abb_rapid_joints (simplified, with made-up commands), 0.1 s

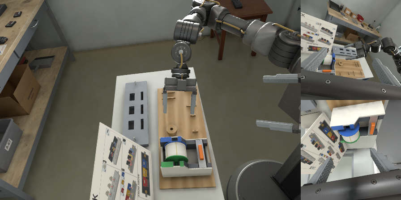R joints 96 79 -82 128 -53 11 78, 472 -314 1080, 42 59 -69, -89 42 -18, 90. L joints 167 3 -114 144 -23 -40 25, 348 -90 1288, 59 -75 -29, -68 -66 31, 110. Torso joints 732. Camera 704 133 1738, -19 -63 -75, -90 42 -13
T_ROB_R: MoveAbsJ [95.9,79.1,-82.1,127.9,-53.3,11.1,78.0], v10, fine, tool0;
T_ROB_R: g_MoveTo 90.1;
T_ROB_L: MoveAbsJ [167.3,3.3,-113.6,143.8,-22.5,-39.7,25.0], v10, fine, tool0;
T_ROB_L: g_MoveTo 110.0;
Set_torso [731.7];

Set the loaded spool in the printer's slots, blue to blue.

Stop;
